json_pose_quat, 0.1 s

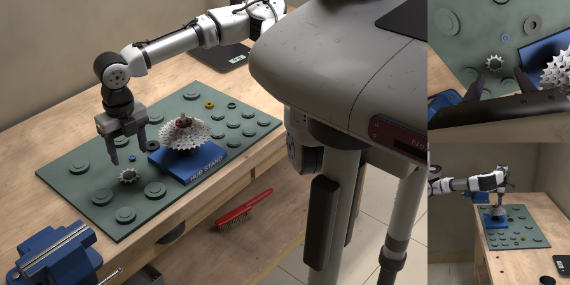R 673 137 94, -1 0 -100, -17 -99 0, 65. Base. Camera -149 628 840, 57 -54 -62, -71 -70 -6
{"arm": {"position": [0.673, 0.137, 0.094], "rotation": [0.002, -0.997, 0.083, 0.003], "gripper": 0.065}, "base": [0.000, 0.000, 0.000]}

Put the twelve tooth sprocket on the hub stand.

{"arm": {"position": [0.676, 0.143, 0.069], "rotation": [0.002, -0.996, 0.087, 0.002]}}
